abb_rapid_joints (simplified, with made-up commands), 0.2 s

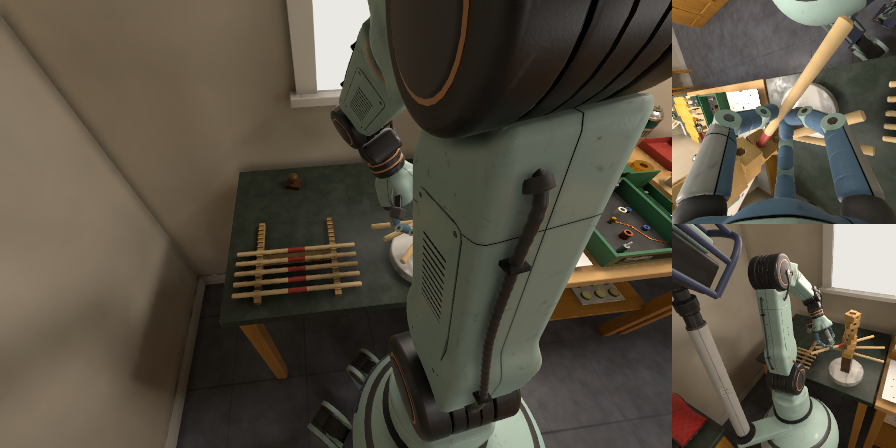R joints 39 -1 129 -24 69 -27, 106 -241 228, -57 -15 -81, 82 -3 -57, 5, tips 0 -15 145, 6 6 142, -6 6 142. Torso joints 220. Base. Head -52 51. Camera 22 150 682, 39 -49 -78, -79 -62 0
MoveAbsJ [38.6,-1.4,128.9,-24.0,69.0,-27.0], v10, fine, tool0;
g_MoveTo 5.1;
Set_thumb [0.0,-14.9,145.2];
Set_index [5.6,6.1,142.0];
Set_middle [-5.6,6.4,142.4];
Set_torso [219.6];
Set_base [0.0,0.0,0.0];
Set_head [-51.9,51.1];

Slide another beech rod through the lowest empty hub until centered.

MoveAbsJ [39.7,-0.6,127.9,-24.4,68.8,-27.9], v30, fine, tool0;
g_MoveTo 0.0;
Set_thumb [0.0,0.1,137.2];
Set_index [-6.1,-3.0,133.2];
Set_middle [5.8,-4.0,133.1];
Set_base [-0.1,0.0,0.0];
